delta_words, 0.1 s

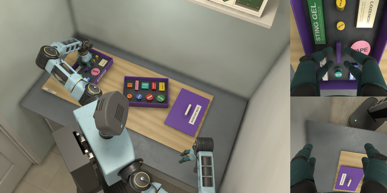R 287 1355 444, 0 100 0, -96 0 27, 112, tips 19 -66 131, 19 66 131, -19 66 131, -19 -66 131. L -321 1476 1102, 0 100 0, 87 0 -48, 24, tips 19 20 131, 19 -20 131, -19 -20 131, -19 20 131. Base. Camera 1555, 3 86 51, 100 -3 0

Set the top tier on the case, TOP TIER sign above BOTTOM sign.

R right 0 L down 5 open 1t500500500i500499500m500499500r500501500 B500500500
